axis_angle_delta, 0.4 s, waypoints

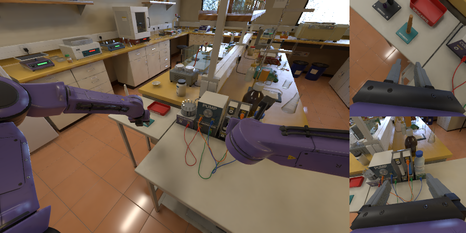R 511 -136 1111, 84 -22 -50, -26 -97 0, 94. L 609 314 935, 46 13 -88, 29 -96 0, 36. Base. Camera 133 20 1423, 75 18 -64, 24 -97 0

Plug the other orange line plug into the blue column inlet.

right position: -1.0 0.3 0.2; rotation: -0.34 0.71 -0.61 0.3
left position: 0.0 0.0 0.0
base: 0.0 0.0 0.0
